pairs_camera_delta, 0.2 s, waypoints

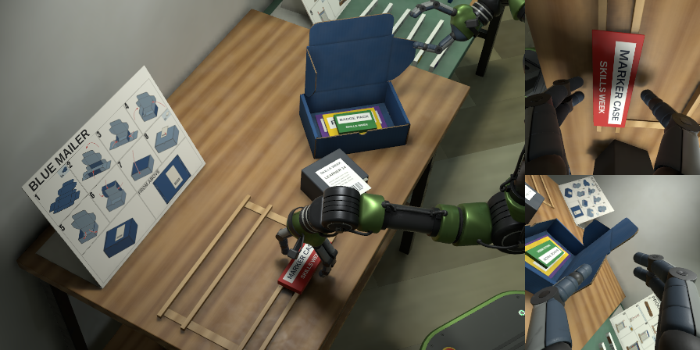R 384 -360 1881, -99 15 -2, -13 -94 -31, 59, tips 0 -39 145, 12 37 146, -12 38 146. L 95 185 1683, 1 65 76, -87 -38 33, 81, tips 0 50 145, 12 -48 147, -12 -48 147. Base. Camera 1444, 0 -65 -76

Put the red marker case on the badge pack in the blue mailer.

R: position x=+0 y=+0 z=+0 rotation rx=+0.0 ry=+0.0 rz=+0.0 grip=+1 thumb thumb_x=+0 thumb_y=+0 thumb_z=+0 index index_x=+0 index_y=+0 index_z=+0 middle middle_x=+0 middle_y=+0 middle_z=+0 | L: position x=+0 y=+7 z=+7 rotation rx=+0.0 ry=-0.2 rz=+0.1 grip=+1 thumb thumb_x=+0 thumb_y=+0 thumb_z=+0 index index_x=+0 index_y=+0 index_z=+0 middle middle_x=+0 middle_y=+0 middle_z=+0 | base forward=+0 left=+0 turn_left=+0.0
